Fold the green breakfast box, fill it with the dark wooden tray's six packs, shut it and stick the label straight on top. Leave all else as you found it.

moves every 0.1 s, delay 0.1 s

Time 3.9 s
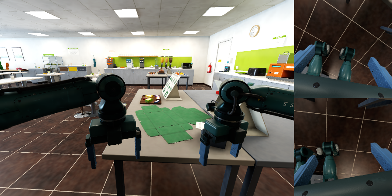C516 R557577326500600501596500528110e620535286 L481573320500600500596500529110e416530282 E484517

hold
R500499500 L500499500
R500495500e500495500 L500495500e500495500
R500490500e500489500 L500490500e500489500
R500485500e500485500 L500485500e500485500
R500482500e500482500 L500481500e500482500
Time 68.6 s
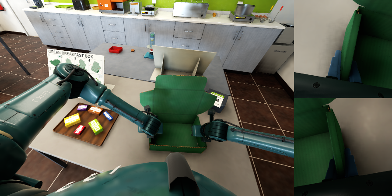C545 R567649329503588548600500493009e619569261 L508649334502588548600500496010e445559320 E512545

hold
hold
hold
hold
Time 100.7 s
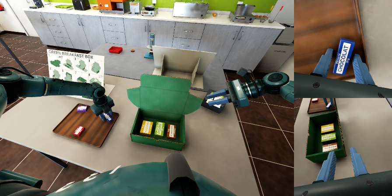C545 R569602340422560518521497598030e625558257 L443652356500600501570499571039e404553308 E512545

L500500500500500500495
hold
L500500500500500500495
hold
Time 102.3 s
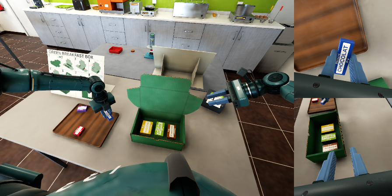C545 R569602340422560518521497598030e625558257 L452636346500600502579499561026e399544305 E512545

L546480470499517500500
L552483480499517500500
L555487489500517500500e536494522
L558491494500517500500e546496524
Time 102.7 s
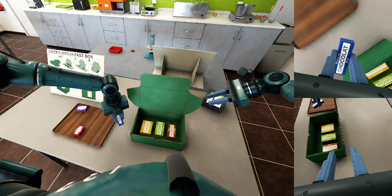C545 R569601340422560518521497598030e625557257 L474629336500600501592500539026e410541312 E512545

L558494496500516500500e547500521
L558495495500516500500e548503517
L559495495500516500500e550503514
L558496495500516500500e552503510
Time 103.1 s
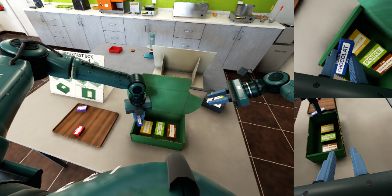C545 R569601340422560518521497598030e625557257 L500626334499600501599501515026e431541320 E512545

L559496495500516500500e553503507
L559496495501516499500e552504503
L556498496501516499500
L549511497500514500500
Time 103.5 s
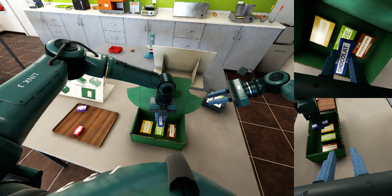C545 R569601340422560518521497598030e625557257 L525624331500600501600500490026e455543321 E512545

L538527497500511500500
L521544499501506499500
L506552501e517531492
L498541501
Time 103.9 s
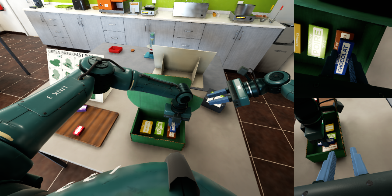C545 R569601340422560518521497598030e625557257 L536641330500600501598500480026e468556317 E512545

L498522501501500500510
L499509500500500500509
L499503500500500500500
hold
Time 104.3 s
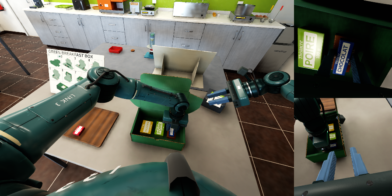C545 R569601340422560518521497598030e625557257 L536647331500600501598500480035e469559316 E512545

hold
hold
L499484500
L500468500
L500460500
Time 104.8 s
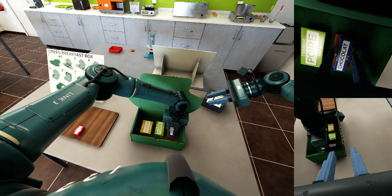C545 R569601340422560518521497598030e625557257 L536640331500600501598500480035e467555318 E512545

L496462500500500500503e491476506
L477472500e476477508
L456483500e458481509
Re500500500 L442493500499501500500e446487506
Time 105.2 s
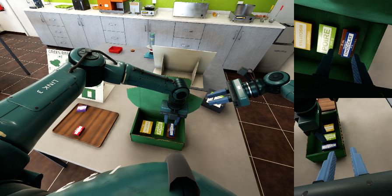C545 R569600340422560518521497598030e625557257 L526627331500600502598500480038e456544321 E512545

L437500500499501500503e442490502
L436503500499501500500
L437504499499501501503
L437503500
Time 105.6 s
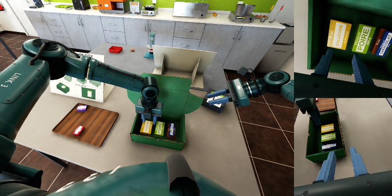C545 R569601340422560518521497598030e625557257 L499627331500600501598500478044e430541320 E512545

L436503500500501500500e445496482
L436503500500502500500e448495478
L437504500500502500504e448496473
L437505500e453498470
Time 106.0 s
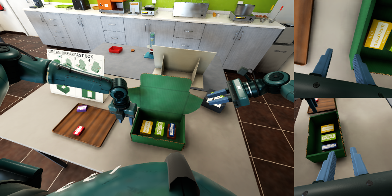C545 R569602340422560518521497598030e625558257 L470630332500600502597500476048e406541310 E512545

L437505500
L438505501500501501500e456508462
L438505501500502501505
L436506501
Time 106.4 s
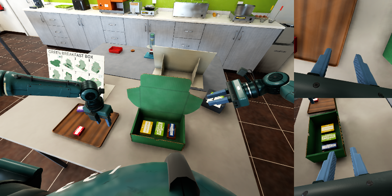C545 R569601340422560518521497598030e625557257 L443632332500600501597500474053e387542293 E512545

L436505501
L437506501500501500500
L442505501
L463503500
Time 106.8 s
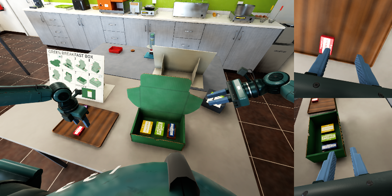C545 R569601340422560518521497598030e625557257 L415634332501600501596500473053e377544277 E512545

L488501501500500501503
L500500501
hold
hold
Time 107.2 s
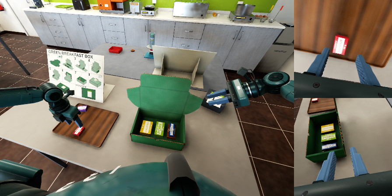C545 R569601340422560518521497598030e625557257 L412634332500600501596500473056e376544275 E512545

hold
L498513501
L496527502
L496534501
L497532501
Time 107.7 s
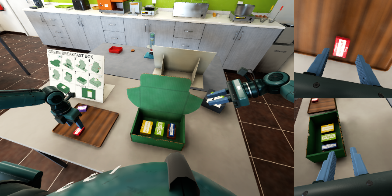C545 R569601340422560518521497598030e625557257 L411642333500600501596500473056e378546280 E512545

L499524500
L500516500
L500508500
L500502500500499500500
